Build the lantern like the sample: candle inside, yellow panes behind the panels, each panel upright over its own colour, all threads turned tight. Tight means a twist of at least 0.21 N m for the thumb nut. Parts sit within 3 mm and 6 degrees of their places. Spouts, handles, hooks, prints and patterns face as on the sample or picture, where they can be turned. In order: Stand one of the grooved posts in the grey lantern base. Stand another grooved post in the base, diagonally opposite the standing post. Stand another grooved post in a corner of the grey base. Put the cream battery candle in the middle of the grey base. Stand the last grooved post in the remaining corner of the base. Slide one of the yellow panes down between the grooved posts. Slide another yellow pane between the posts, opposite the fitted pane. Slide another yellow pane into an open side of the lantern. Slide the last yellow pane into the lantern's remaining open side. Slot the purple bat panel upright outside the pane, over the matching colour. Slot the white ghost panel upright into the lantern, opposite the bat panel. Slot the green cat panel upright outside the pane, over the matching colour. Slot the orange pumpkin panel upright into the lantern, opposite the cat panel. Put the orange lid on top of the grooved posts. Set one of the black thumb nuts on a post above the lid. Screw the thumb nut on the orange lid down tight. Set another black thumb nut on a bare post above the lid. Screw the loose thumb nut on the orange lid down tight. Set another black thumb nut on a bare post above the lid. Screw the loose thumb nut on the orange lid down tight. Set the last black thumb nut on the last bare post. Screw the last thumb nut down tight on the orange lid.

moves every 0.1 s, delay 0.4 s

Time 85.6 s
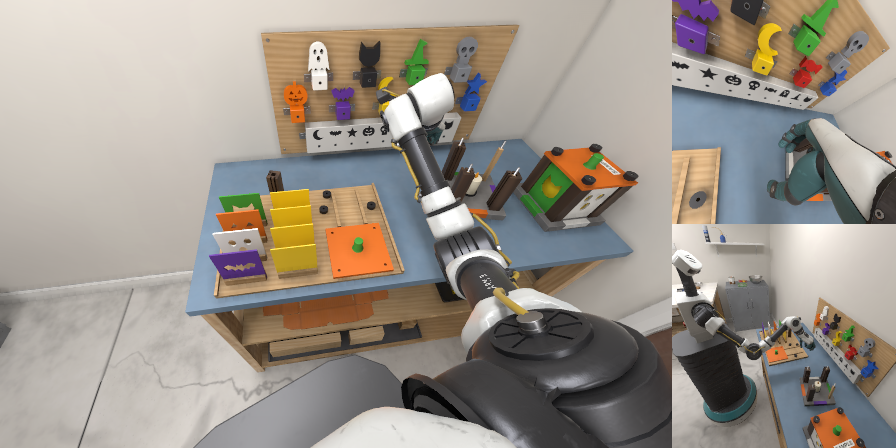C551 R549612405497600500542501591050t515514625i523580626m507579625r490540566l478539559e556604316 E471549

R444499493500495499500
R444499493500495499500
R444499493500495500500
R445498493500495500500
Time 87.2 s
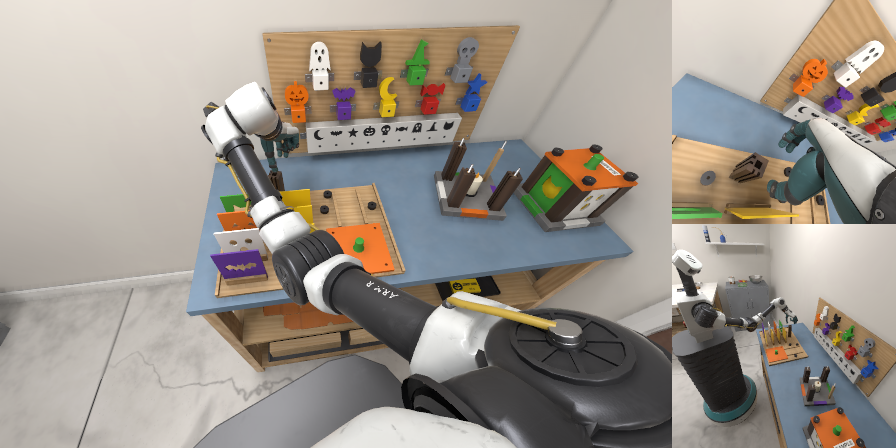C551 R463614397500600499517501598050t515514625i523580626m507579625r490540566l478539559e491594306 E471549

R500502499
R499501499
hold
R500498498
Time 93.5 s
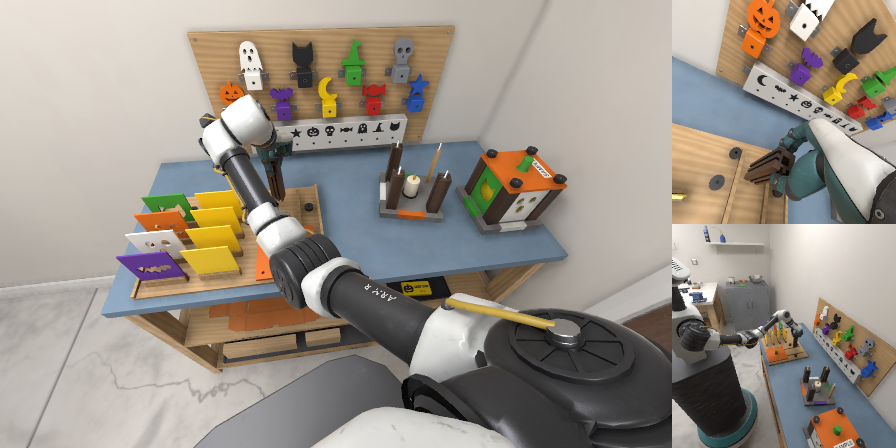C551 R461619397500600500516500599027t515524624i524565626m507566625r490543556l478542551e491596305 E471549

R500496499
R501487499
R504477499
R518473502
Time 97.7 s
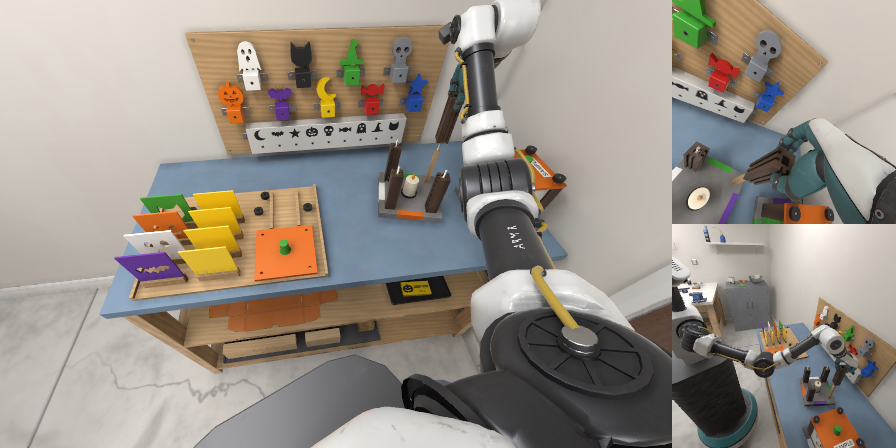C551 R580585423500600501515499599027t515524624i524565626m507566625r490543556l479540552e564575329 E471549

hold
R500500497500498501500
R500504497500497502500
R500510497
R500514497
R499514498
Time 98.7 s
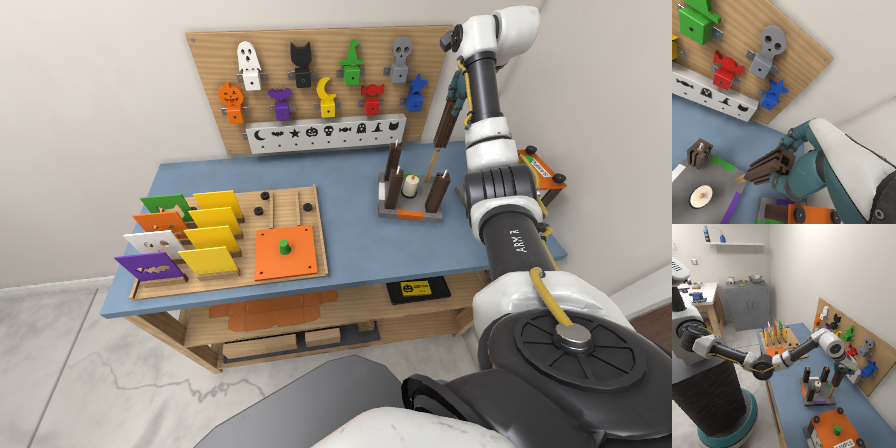C551 R580590423499600501513499599027t516524624i524566626m507566625r490543556l479540553e567578327 E471549

hold
hold
hold
hold
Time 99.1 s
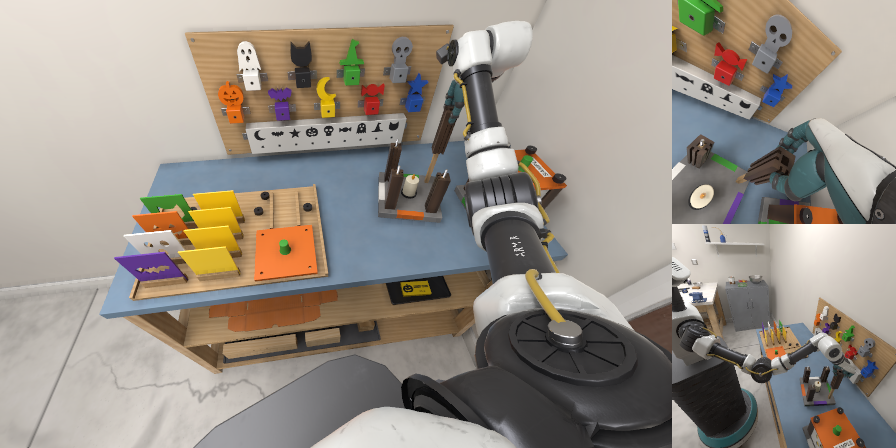C551 R580595423499600501513499599027t516524624i524566626m507566625r490543556l479540553e568580326 E471549

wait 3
R499507497
R499519497
R499531498
R500537499
R499541498
R499539498
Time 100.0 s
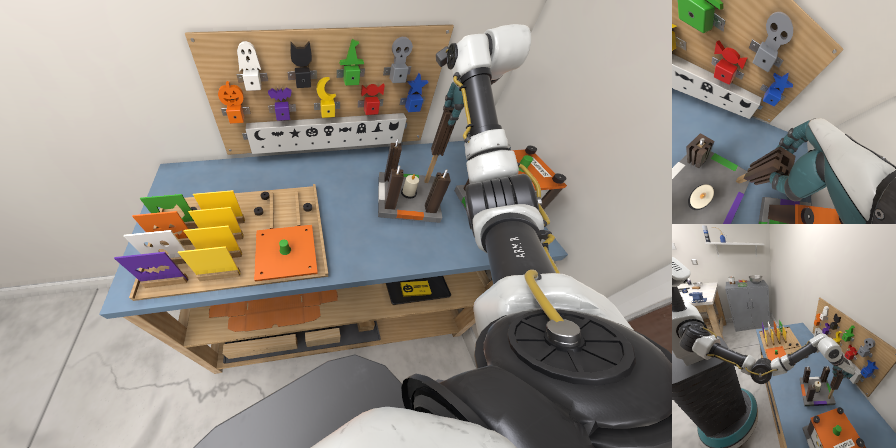C551 R580597422499600501513499599027t516524624i524566626m507566625r490543556l479540553e569582325 E471549

R499534498
R499525498
R499516497
R499510498
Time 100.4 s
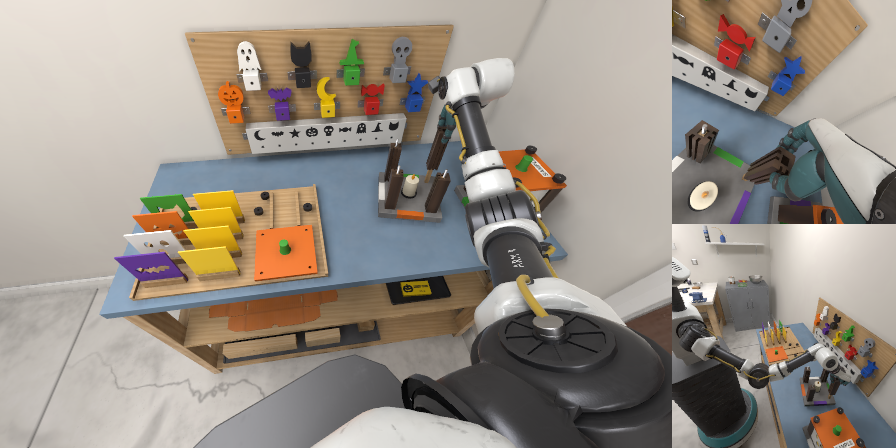C551 R580613423499600501513499599027t516525624i524566626m507567625r490543556l479540553e571589321 E471549

R499504498
hold
hold
Rt501511498i499494499m500495499l500499501
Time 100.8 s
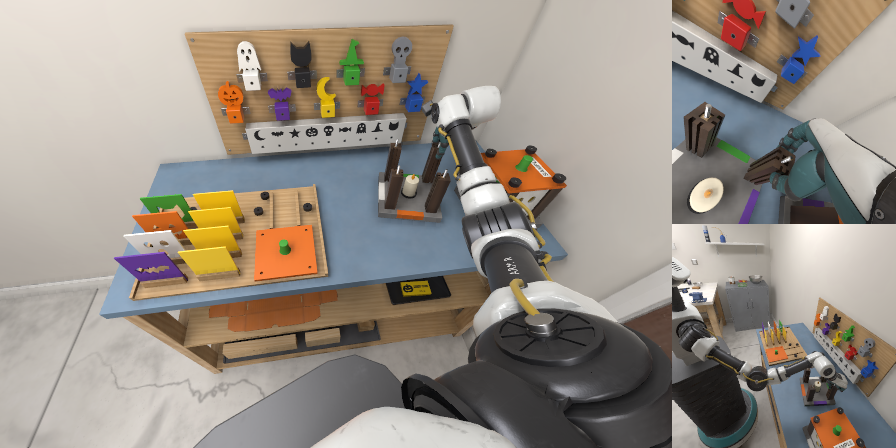C551 R580623423499600501513499599027t516525624i524566626m507567625r490543556l479540553e570592319 E471549

Rt500499500i500499500m500499500l500500501
Rt500498500i500502500m500502500l500501500
Rt500496500i500504500m500504500l500501500
Rt500492500i500511499m500509499r500499502l500500501
Rt500493500i500509499r500498506l501498503
Rt500497500i500505499r500499504
Rm500501500r500497504l501499502
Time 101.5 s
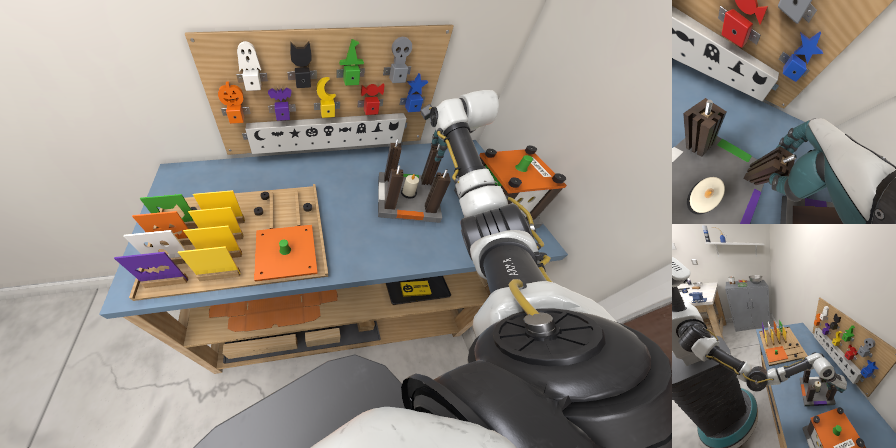C551 R580624423499600501513499599031t515522624i524568626m507569626r490543556l479540553e570592319 E471549

R500492498t500501500r500498504l500500502
R499483498i500499500r500499505
R499472498
R500463498l500500501
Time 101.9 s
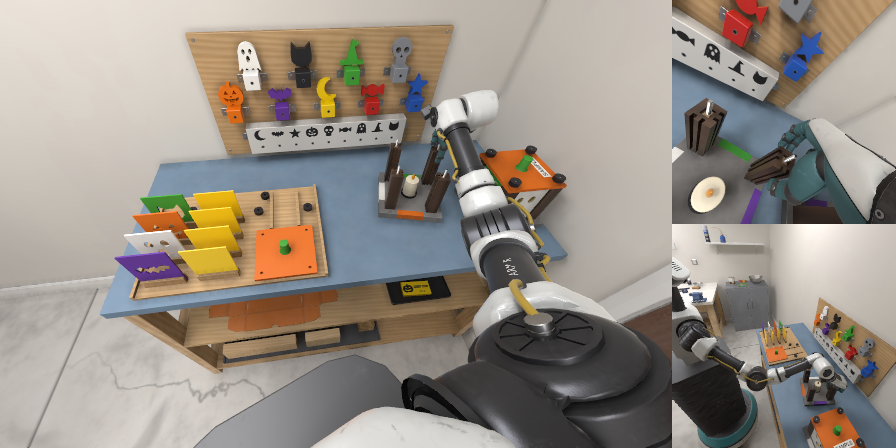C551 R580625423499600501513499599046t515516624i524577625m507577625r490542561l479538556e570592319 E471549

R500463498
R499470498l500501501
R499480498
R500490498l500501501
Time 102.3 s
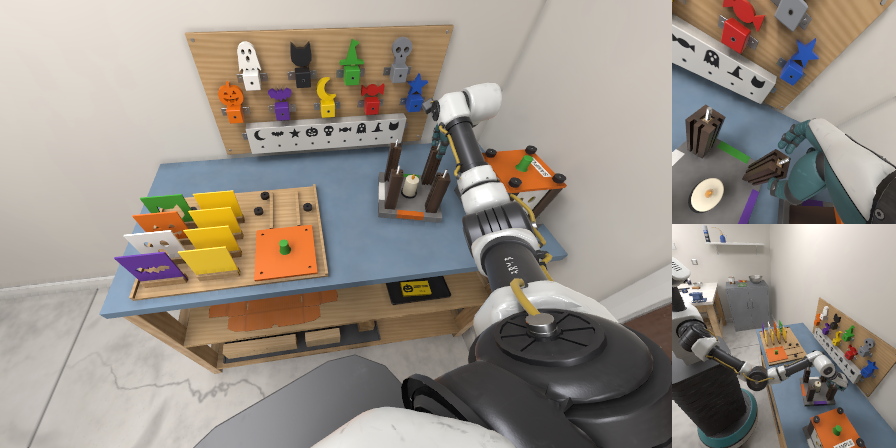C551 R579617423499600501513499599044t515517624i524576625m507577625r490540566l479538558e571589321 E471549

hold
hold
hold
B499502505
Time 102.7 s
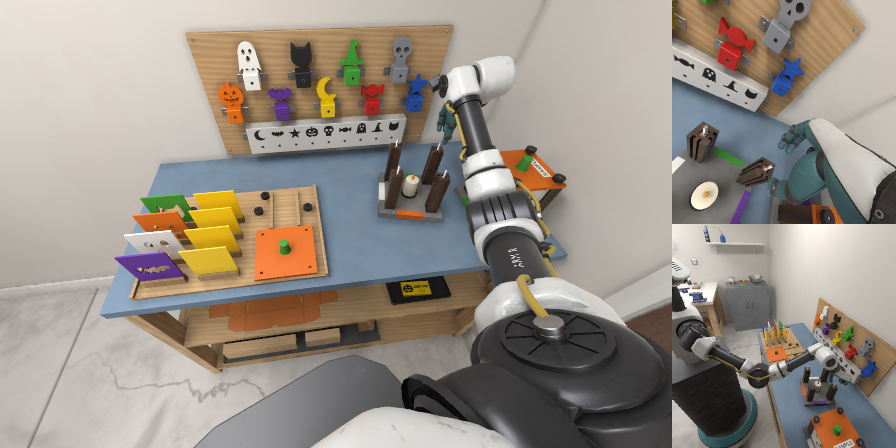C551 R579607423498600501513499599044t515517624i524576625m507576625r490540566l478539559e570586323 E471549

B495508519
R498497498 B490515537
R496495496500500499500 B486519548
B485520551
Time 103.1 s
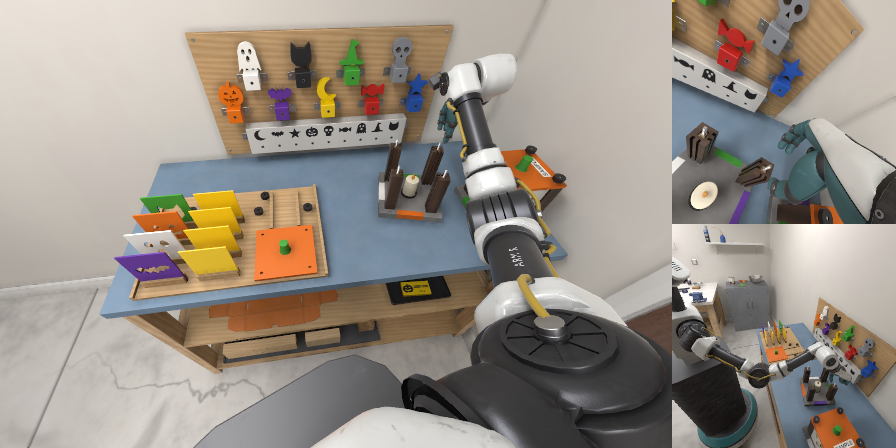C551 R580607422498600501513499599044t515517624i524576625m507576625r490540566l478539559e570586322 E471549

B488517542
R503500499 B494510524
hold
hold
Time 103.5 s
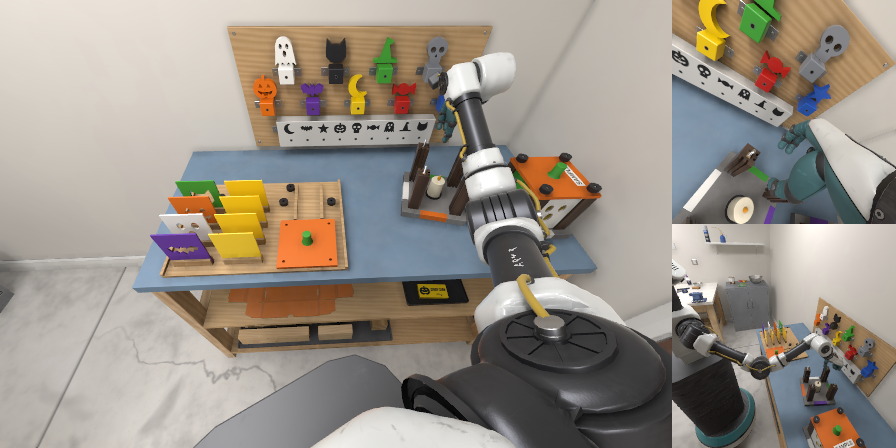C551 R579606422499600501513499599044t515517624i524576625m507576625r490540566l478539559e571586322 E471549

hold
hold
hold
hold
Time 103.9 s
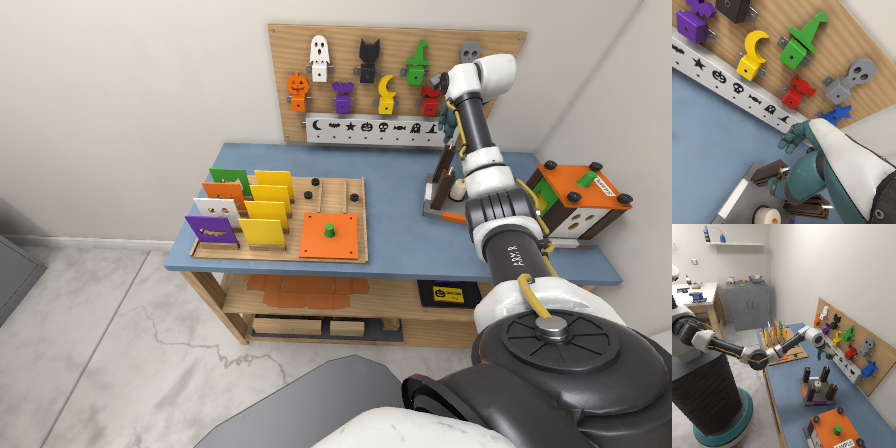C551 R580607423499600500513500599044t515517624i524576625m507576625r490540566l478539559e570585323 E471549

hold
hold
hold
hold
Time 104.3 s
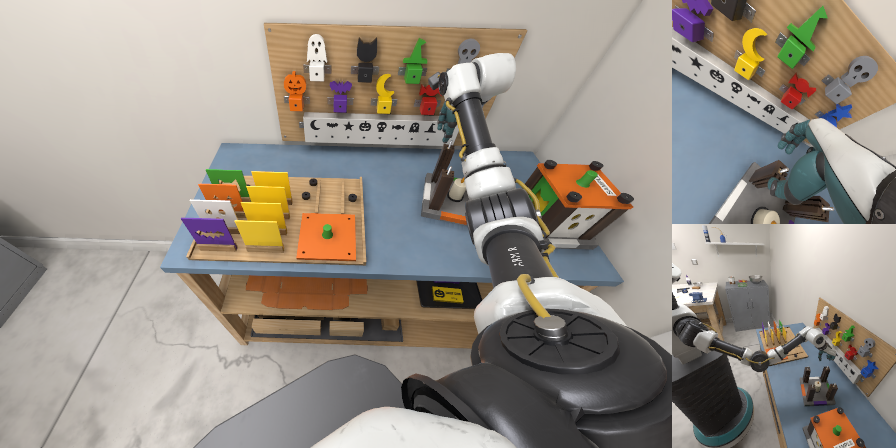C551 R579607422499600501513499599044t515517624i524576625m507576625r490540566l478539559e570586323 E471549

R498487498
R494477497
R479478494
R461488491500499500500
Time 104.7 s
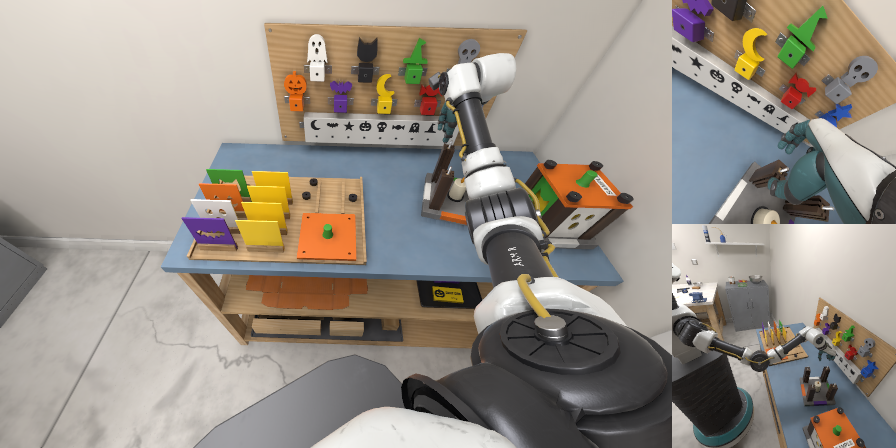C551 R580607423499600501513500599044t515517624i524576625m507576625r490540566l478539559e570586323 E471549

R449498489500498500500
R445502489500498500500
R445504488
R444505488500498500500
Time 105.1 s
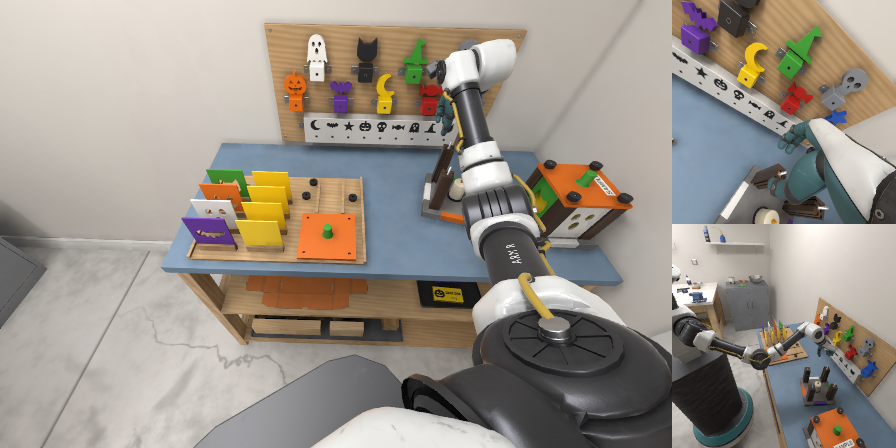C551 R571600421499600501513499599044t515517624i524576625m507576625r490540566l478539559e567586324 E471549

R445505489
R444505489500498500500
R444504489
R444504488500498500500
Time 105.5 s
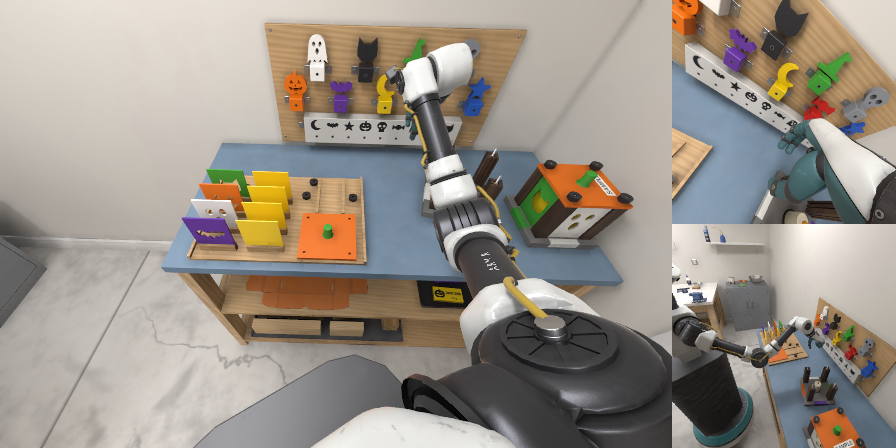C551 R549602417499600501510499599044t515517624i524576625m507576625r490540566l478539559e555594323 E471549

R444504488501498500500
R444505488
R445505489501499500500
R445504489501498500500
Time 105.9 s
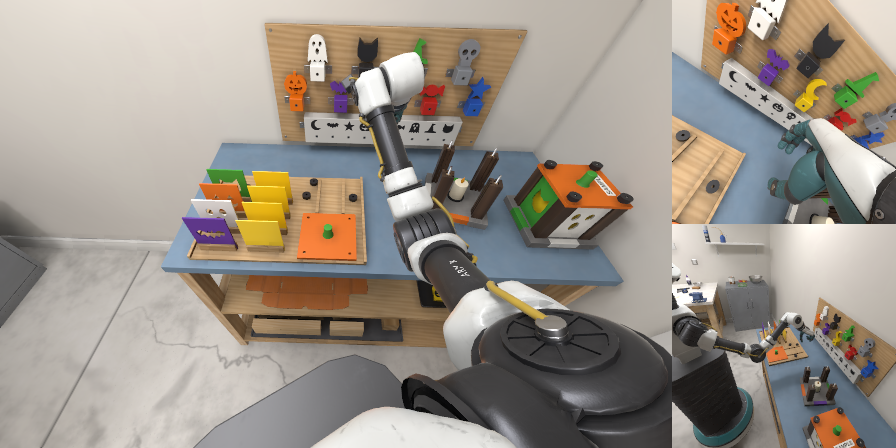C551 R526605413499600501508499600044t515517624i524576625m507576625r490540566l478539559e537600322 E471549

R445504489502498500500
R445505488
R445505488502499500500
R444504489502498500500
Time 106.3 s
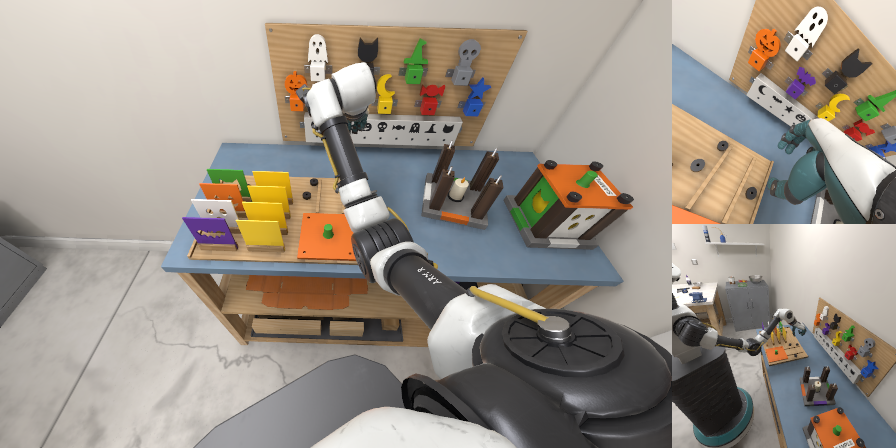C551 R503608409499600503506497600044t515517624i524576625m507576625r490540566l478539559e519602317 E471549

R445504489502498500500
R447505489502498500500
R453506490
R462506491502499500500
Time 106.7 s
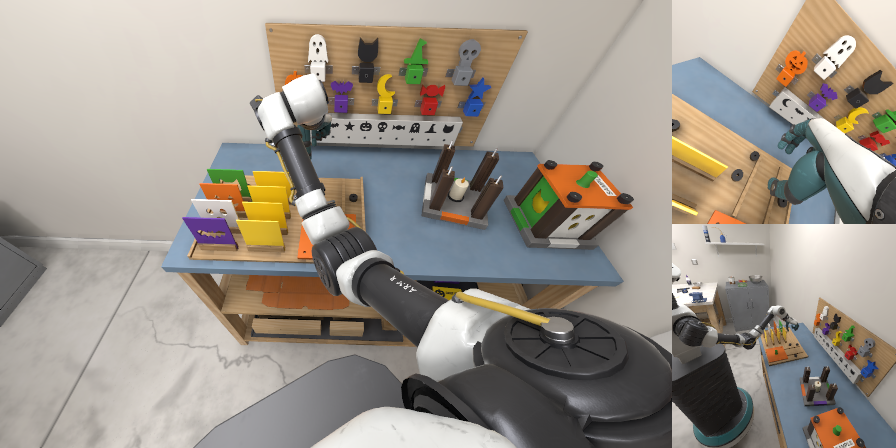C551 R480610405500600505503495600044t515517624i524576625m507576625r490540566l478539559e503600311 E471549

R476509494
R489511497
R497511498
R500508499
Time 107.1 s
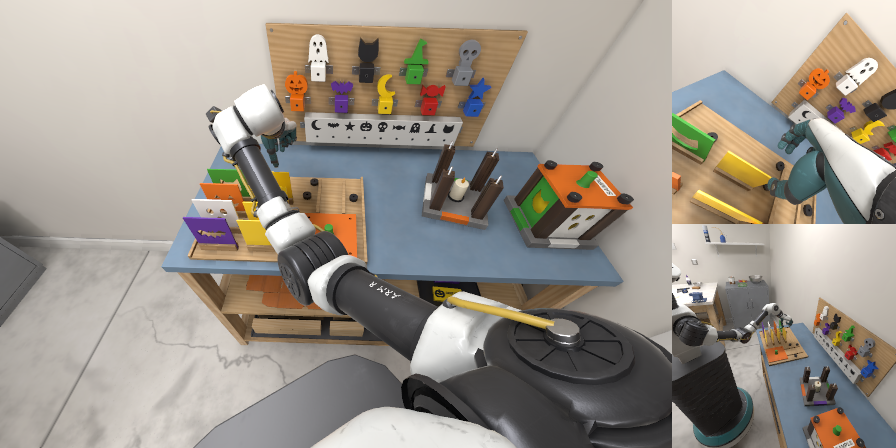C551 R460613401500600507501493600044t515517624i524576625m507576625r490540566l478539559e492596306 E471549

R500504498
R500502498
hold
hold
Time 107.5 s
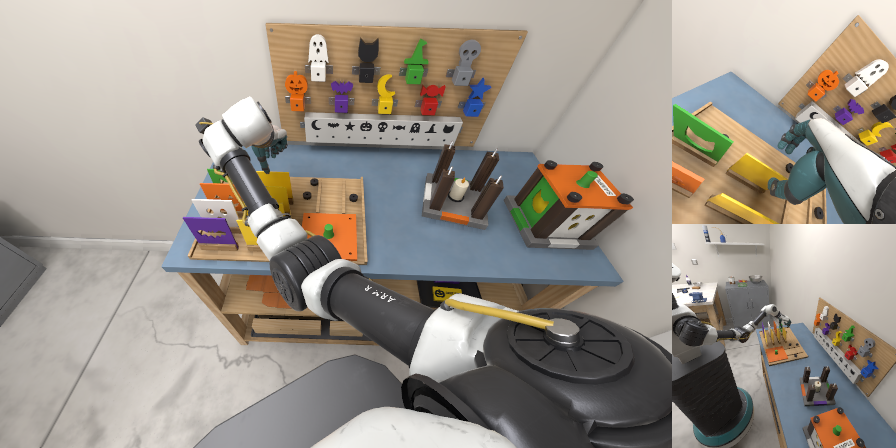C551 R457618401500600508501492600044t515517624i524576625m507576625r490540566l478539559e491597304 E471549

hold
hold
hold
R500498500
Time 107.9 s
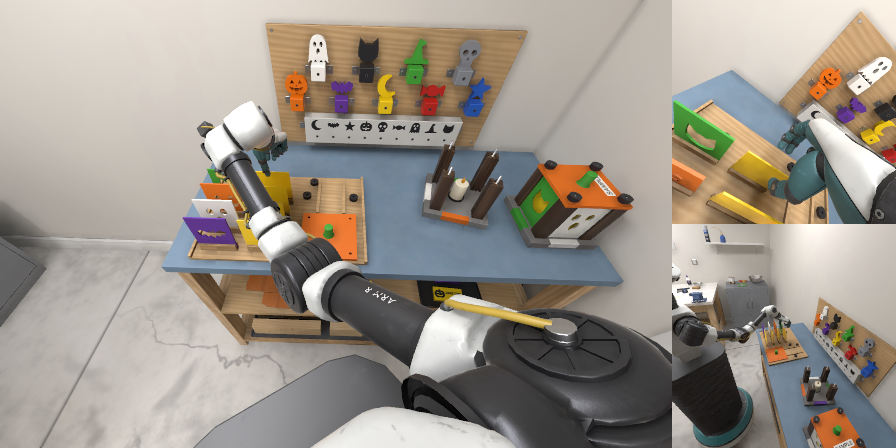C551 R457619400500600508501492600044t515517624i524576625m507576625r490540566l478539559e491597304 E471549

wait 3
R500507498t500505500i500496500m500496500
R500515499500499501500
R500520499t500505500i500496500m500496500
R500516499t500504500i500496500m500496500
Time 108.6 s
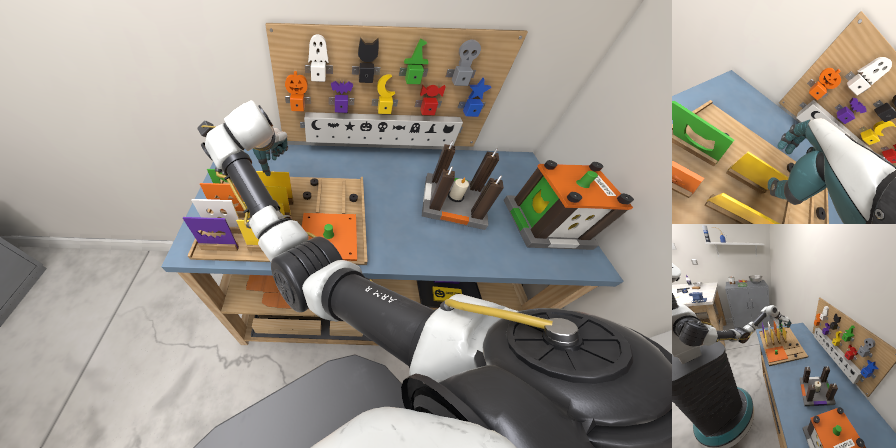C551 R458619401500600508501492600044t515517624i524576625m507576625r490540566l478539559e491597304 E471549

R500510498t499504500i500496500m500496500
Rt499504500i500496500m500496500
Rt500504500i500496500m500496500
Rt500505500i500496500m500496500
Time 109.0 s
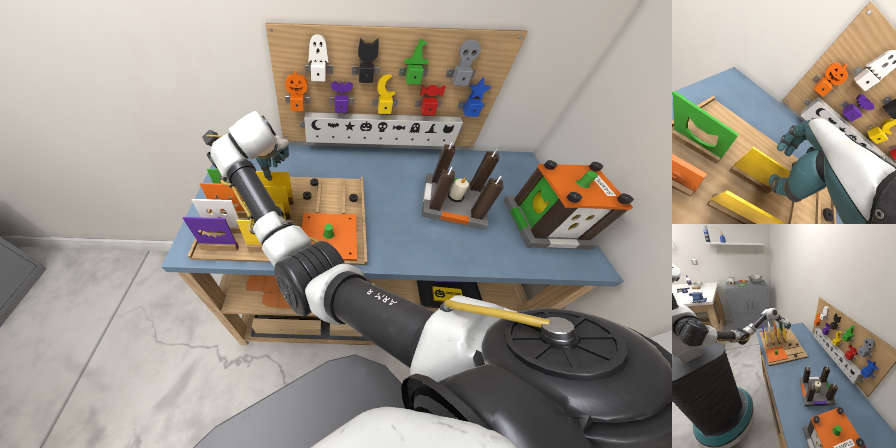C551 R457626401499600507500493600034t516523624i524571625m507571625r490540566l478539559e493600303 E471549

Rt500505500i500496500m500496500
Rt500505500i500496500m500496500
Rt500504500i500496500m500496500
Rt500505500i500496500m500496500
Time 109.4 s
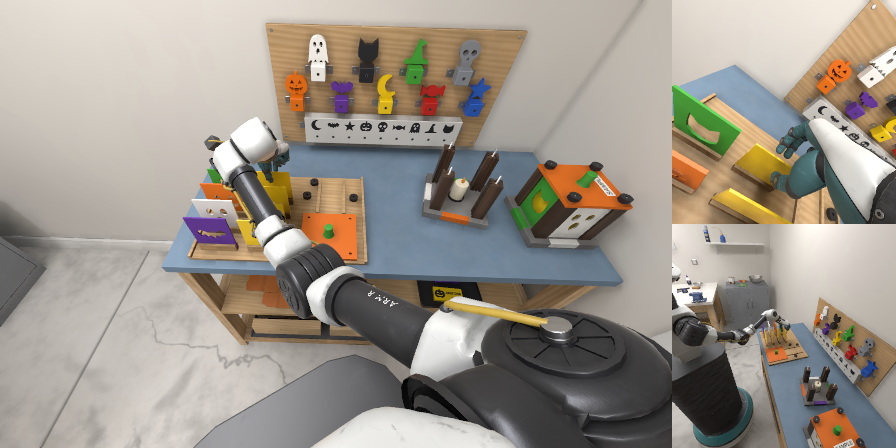C551 R458627401499600508500492600023t515528625i524566625m507566625r490540566l478539559e493600303 E471549

Rt500505500i500496500m500496500
Rt500505500i500496500m500496500
Rt500505500i500495500m500496500
Rt500505500i500495500m500496500
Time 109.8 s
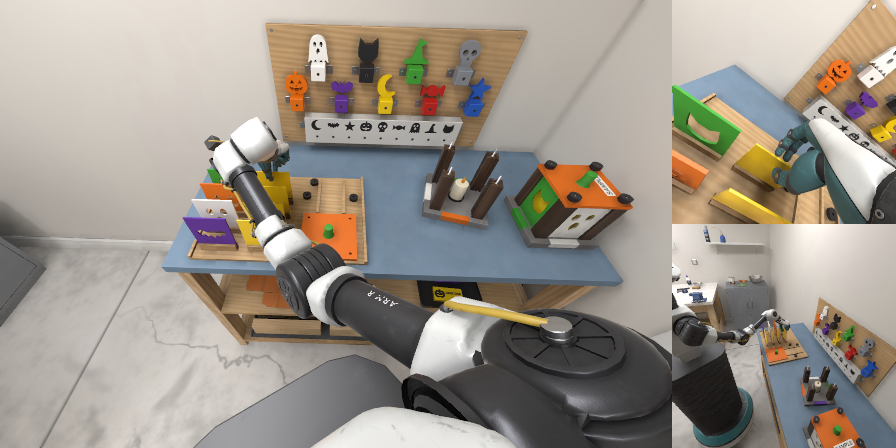C551 R458627401499600508500492600012t515533625i524561625m507561625r490540566l478539559e493600303 E471549

Rt500505500i500495500m500495500
Rt500501500i499500500m500495500
Rt500503499i499498500m499500500
Rt501517494i498492497m499495497r500500499l501500499
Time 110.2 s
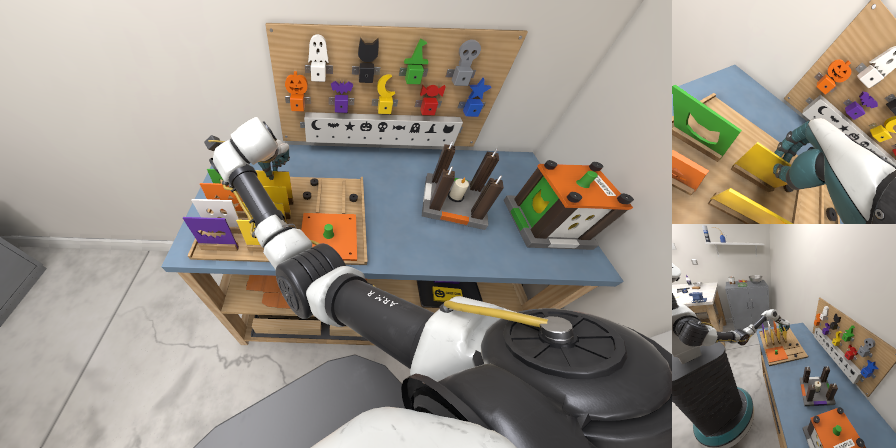C551 R458627401499600508500492600002t515539625i524556626m507556625r490540566l478539559e493600303 E471549

Rt503530486i497485494m499489493r500500497l501500497
Rt505538479i495481491m499483490
Rr500500497l501500497
Rr500500497
Rr500500497l500500498
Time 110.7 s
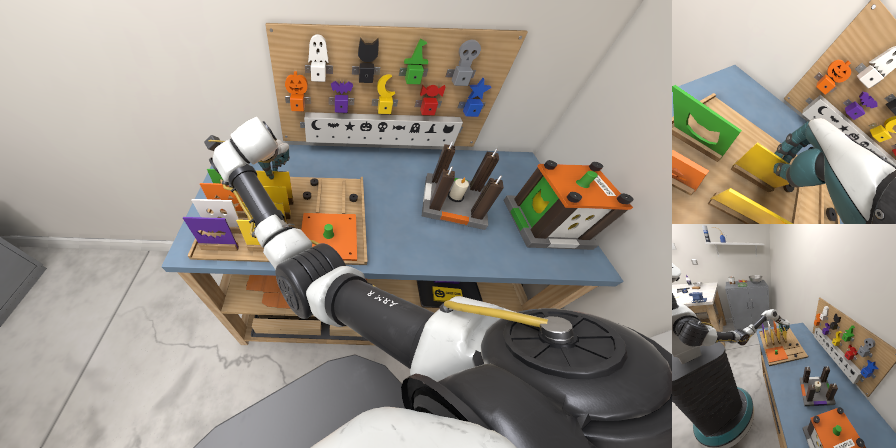C551 R458627401499600508500492600000t515541625i524554626m506554625r490540565l479539559e493600303 E471549

Rl501499499
hold
hold
hold
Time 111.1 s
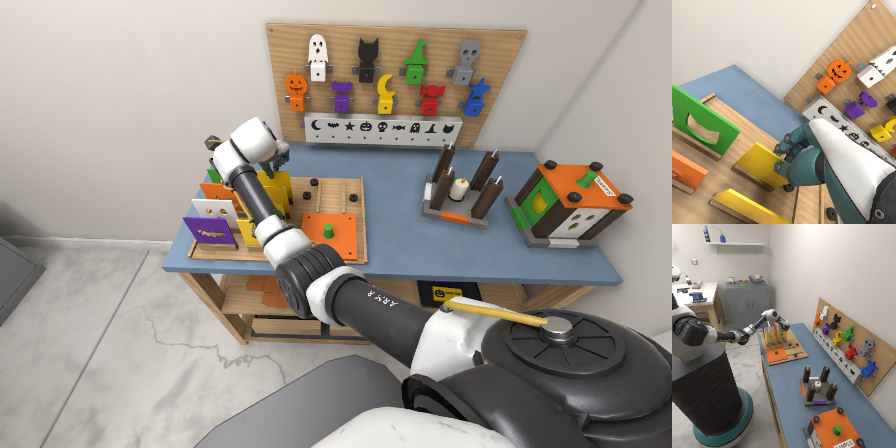C551 R458627401499600508501492600000t516541625i528553625m504553625r490540561l479539555e493600303 E471549

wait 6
R500487499
R501475499
R507461500501500500500
R516455500500501500500
R529457502
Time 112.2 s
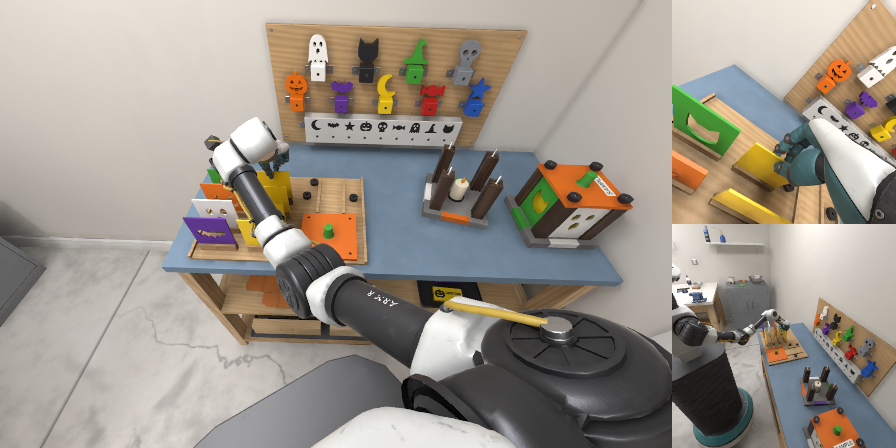C551 R458627401499600507501493600000t516541625i528553625m504553625r491540560l480538554e493600303 E471549

R541465504500502500500
R549477505500502500500
R553483506500503500500
R554487506500503499500
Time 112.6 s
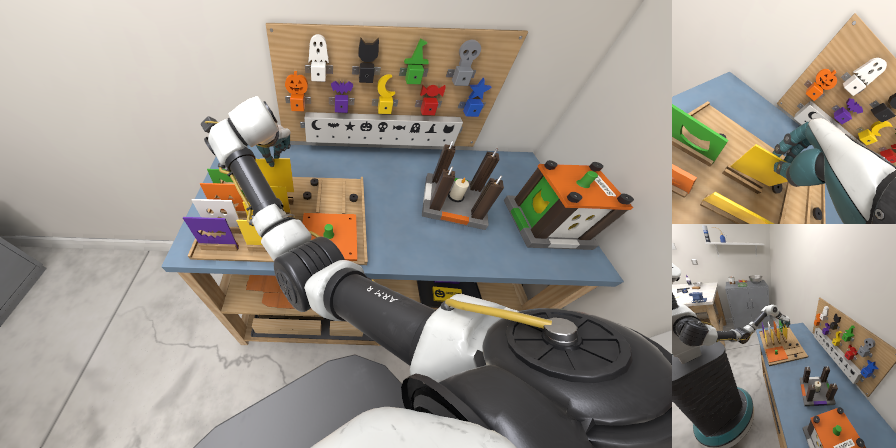C551 R462612401498600508502492600000t516541625i528552625m504553625r491540560l480538554e494597307 E471549

R555487506500503499500
R554487505500502500500
R554487505500503500500
R554487506500503500500
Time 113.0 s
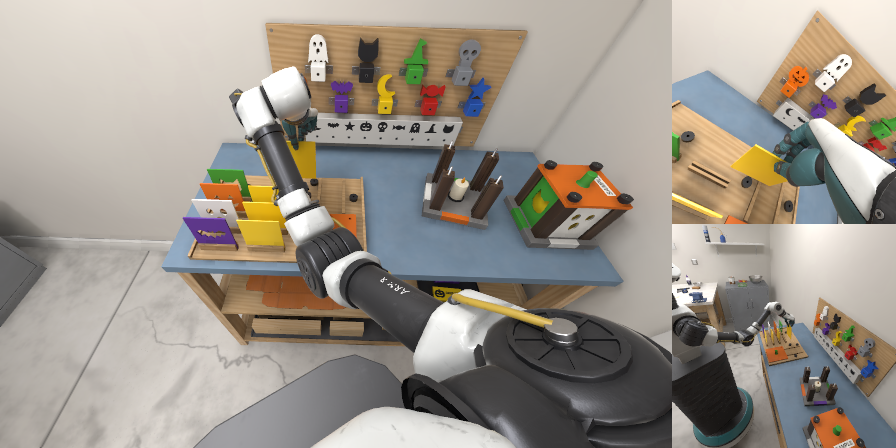C551 R483603404499600508505492600000t516541625i528552625m504553625r491540560l480538554e505600313 E471549

R554488506500503500500
R555488506499503499500
R554487506500503499500
R554486506500503500500
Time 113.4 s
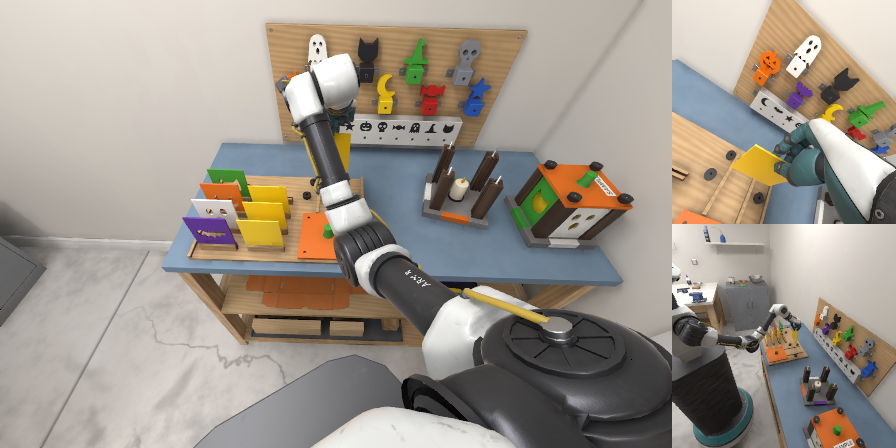C551 R506599407499600508509492599000t516541625i528552625m504553625r491540560l480538554e522601319 E471549

R554487505
R555487505500502500500
R554487506500503500500
R554487506500503500500
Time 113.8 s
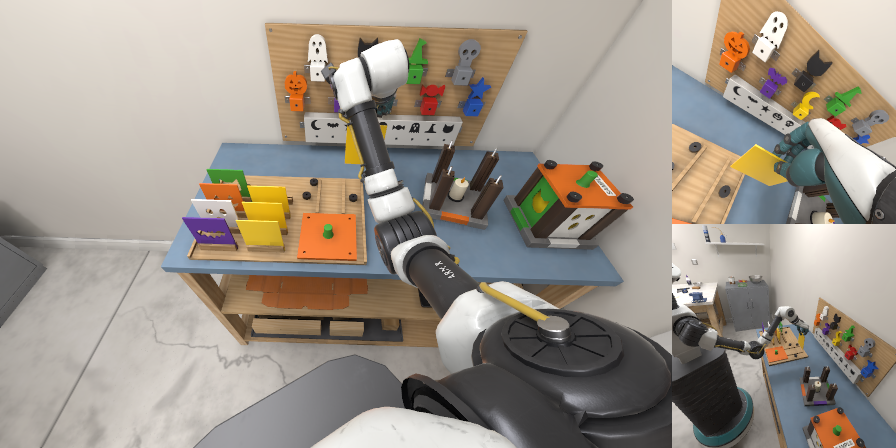C551 R528594410500600508513492599000t516541625i528552625m504553625r491540560l480538554e541598323 E471549

R553487506500503500500
R554487505500503500500
R554486505500503500500
R554486505500503500500
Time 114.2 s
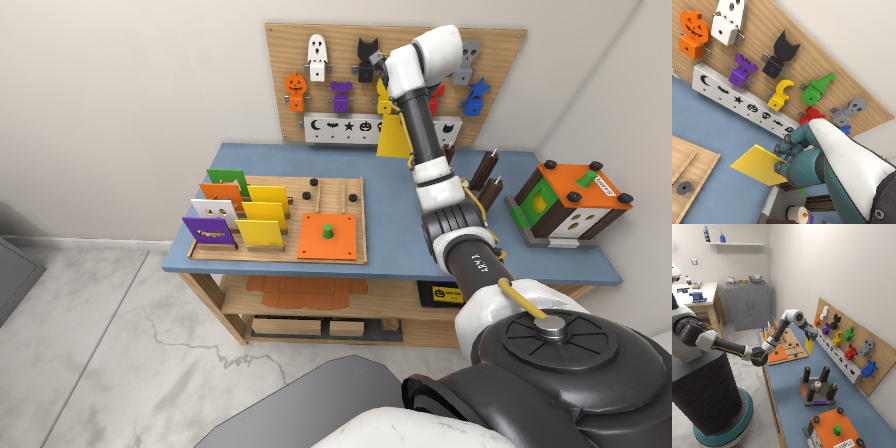C551 R551590413500600507516493598000t516541625i528552625m504553625r491540560l480538554e560592323 E471549

R554487506500503500500
R554487506
R552489505500502499500
R543497504500503499500
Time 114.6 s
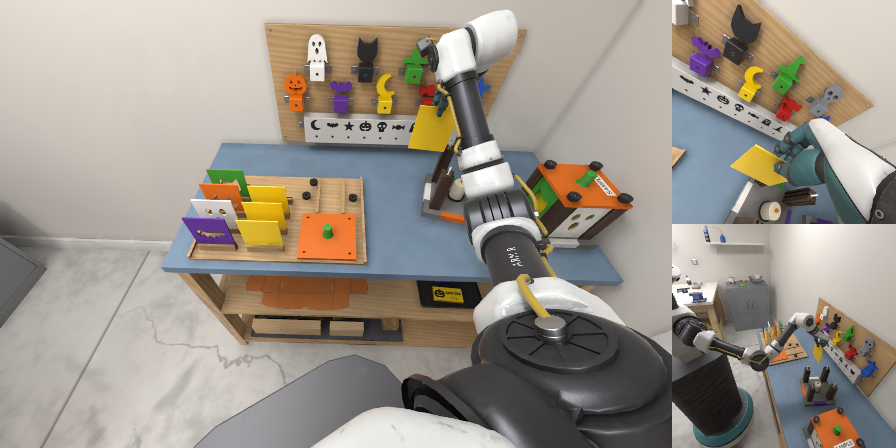C551 R574585416500600506520494598000t516541625i528552625m504553625r491540560l480538554e573583323 E471549

R532506503
R518512501
R507514499
R500511498
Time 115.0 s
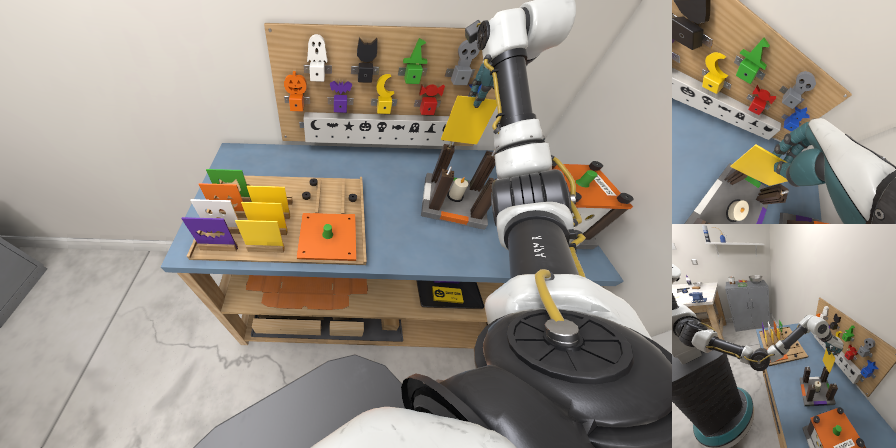C551 R596581419500600506524494597000t516541625i528552625m504553625r491540560l480538554e577573324 E471549

R499506497
R499503497
R499502498
hold
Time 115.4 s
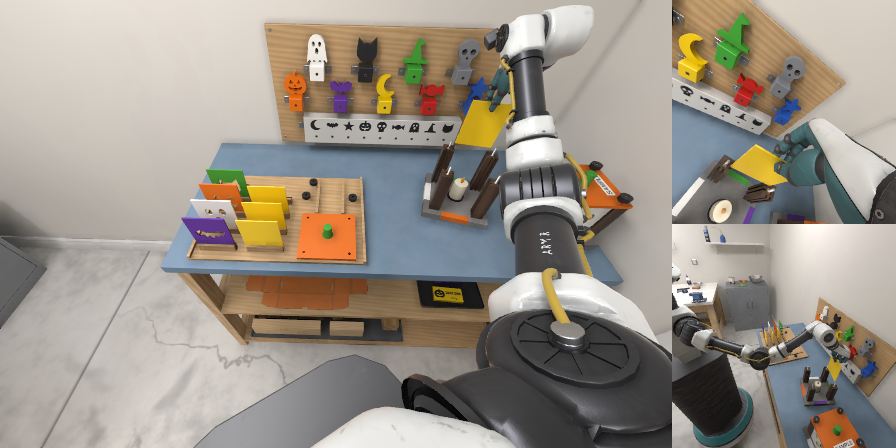C551 R603587420500600506525495597000t516541625i528552625m504553625r491540560l480538554e579574323 E471549

hold
hold
hold
R500498497
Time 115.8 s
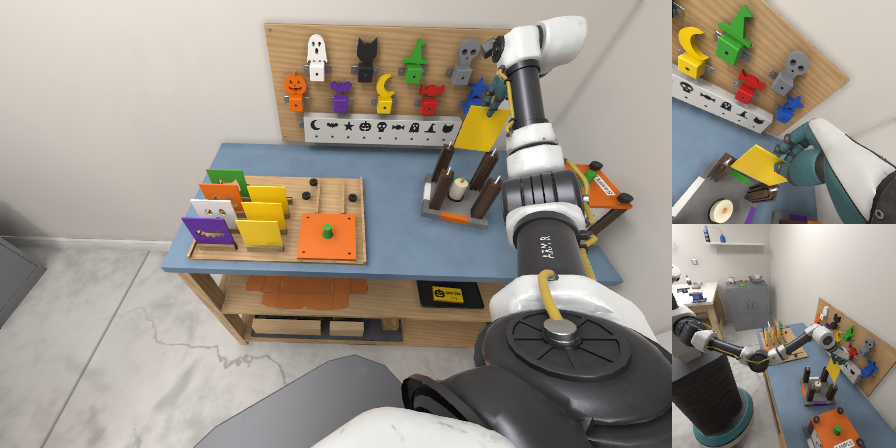C551 R603589420500600506525494597000t516541625i528552625m504553625r491540560l480538554e580575322 E471549

hold
hold
hold
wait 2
R498498497
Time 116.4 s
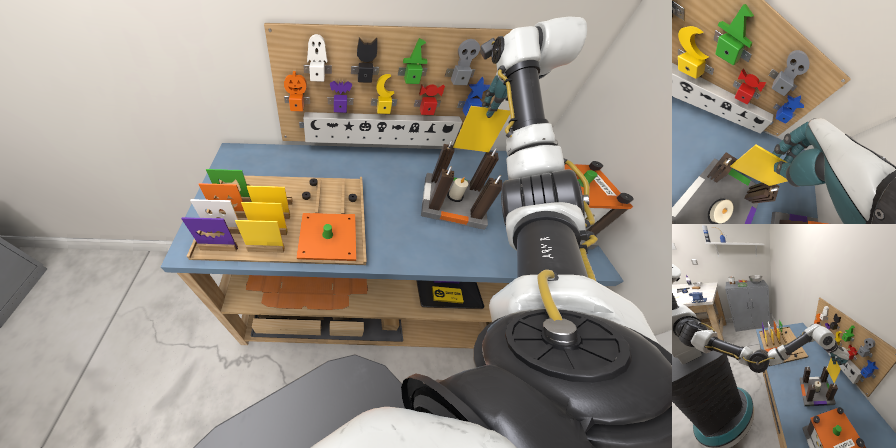C551 R603589420500600506525494597000t516541625i528552625m504553625r491540560l480538554e580575322 E471549

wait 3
R499497497500502500500
R499497497500504500500
R498498497500505500500
R498498497499504499500
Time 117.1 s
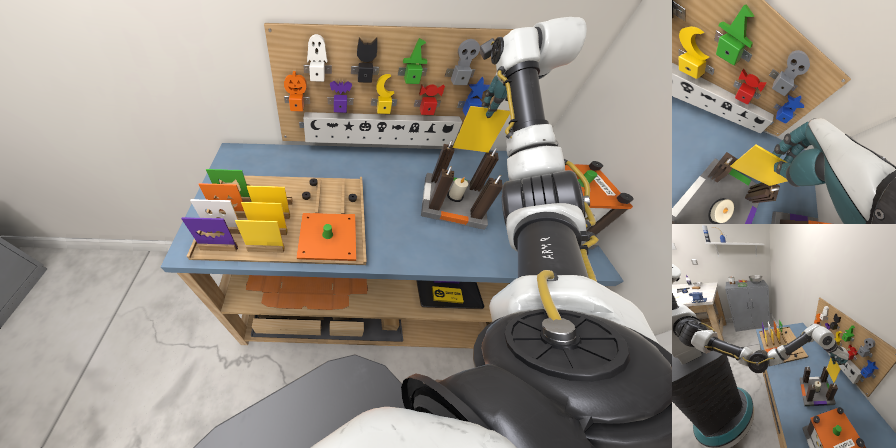C551 R603589420500600506525494597000t516541625i528552625m504553625r491540560l480538554e580575322 E471549

R499498497499503499500
R499498498500503499500
R499498498500502500500
R499498498500501500500
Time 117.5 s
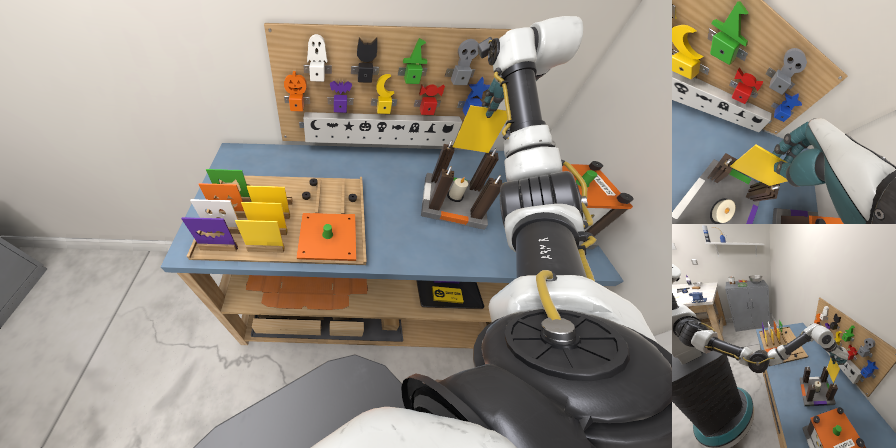C551 R603589419501600505531495595000t516541625i528552625m504553625r491540560l480538554e579576322 E471549

hold
R499497497
hold
hold
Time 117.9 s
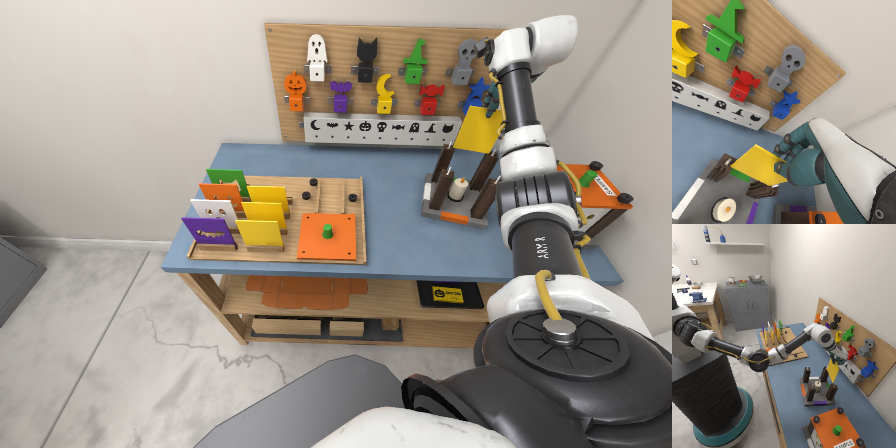C551 R603589419502600505534495594000t516541625i528552625m504553625r491540560l480538554e578576323 E471549

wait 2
R500499498
hold
R500499498
R500499498
R499500498
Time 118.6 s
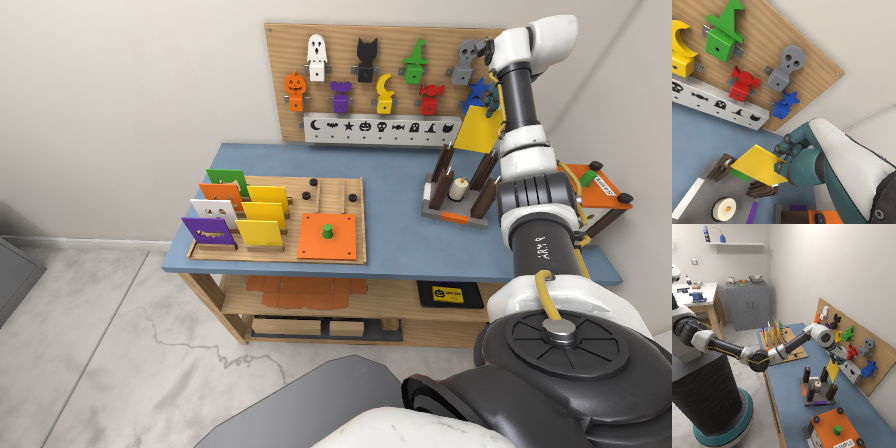C551 R602589419502600505533495594000t516541625i528552625m504553625r491540560l480538554e578576322 E471549

R499500498
R499500498
R499500498
R500500498
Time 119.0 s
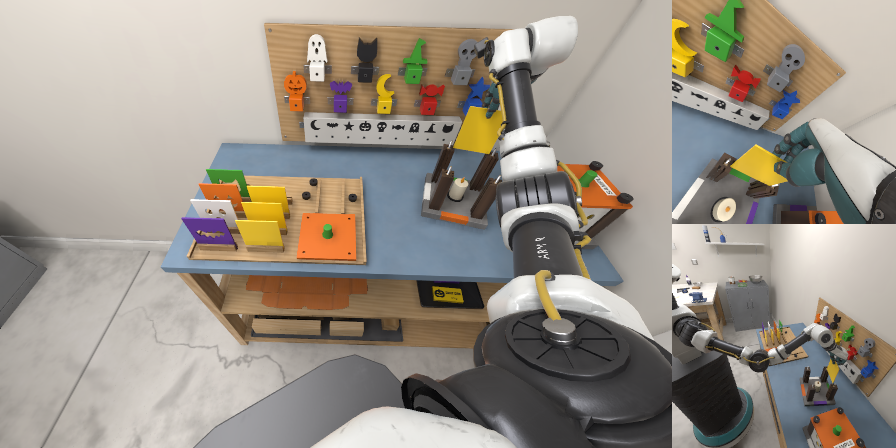C551 R603590419502600505533495594000t516541625i528552625m504553625r491540560l480538554e579576322 E471549

R500501498
R500501498
R499501498
R499500498
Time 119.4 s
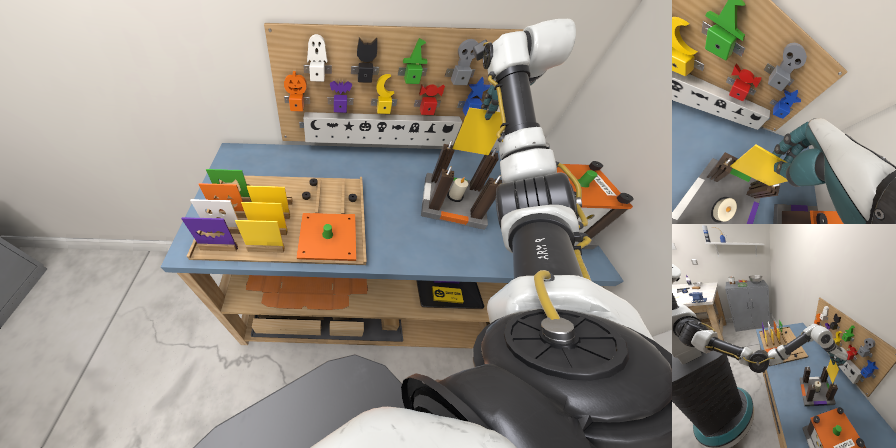C551 R603591419502600505533495594000t516541625i528552625m504553625r491540560l480538554e579577322 E471549

hold
hold
R499508497500500499500
R499518497
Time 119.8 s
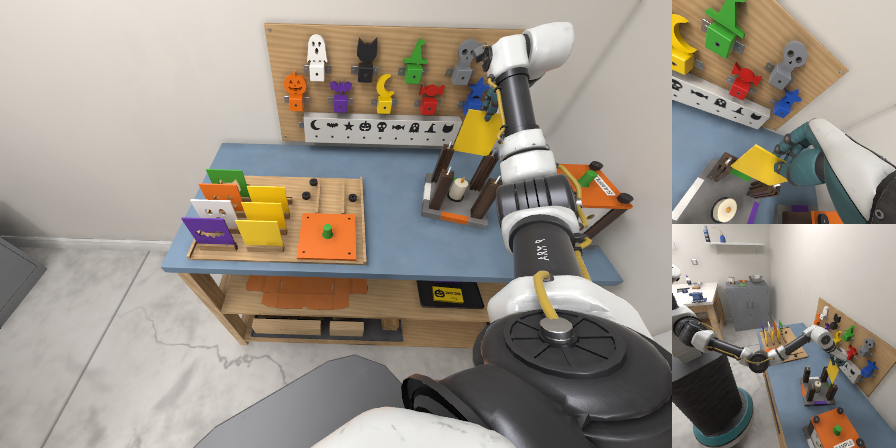C551 R603592419502600505534495594000t516541625i528552625m504553625r491540560l480538554e579577322 E471549

R499529497
R499534498
R499540498
R499540498
